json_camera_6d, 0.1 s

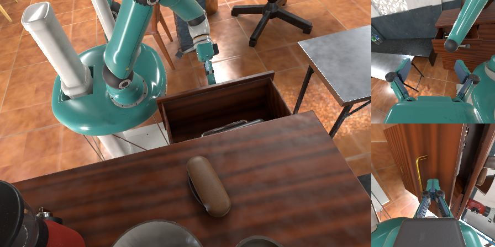R 94 -150 944, 24 97 6, 4 5 -100, 0. L 3 -598 956, 54 79 -29, -82 57 2, 96. Camera 815, -12 -58 -80
{"right": {"position": [0.094, -0.150, 0.944], "rotation": [0.970, -0.239, 0.031, 0.043, 0.048, -0.998], "gripper": 0.000}, "left": {"position": [0.003, -0.598, 0.956], "rotation": [-0.176, -0.226, -0.958, -0.825, 0.565, 0.018], "gripper": 0.096}}

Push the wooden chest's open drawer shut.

{"right": {"position": [0.098, -0.143, 0.938], "rotation": [0.972, -0.234, 0.039, 0.052, 0.054, -0.997], "gripper": 0.000}, "left": {"position": [0.003, -0.598, 0.956], "rotation": [-0.177, -0.226, -0.958, -0.825, 0.565, 0.019], "gripper": 0.096}}
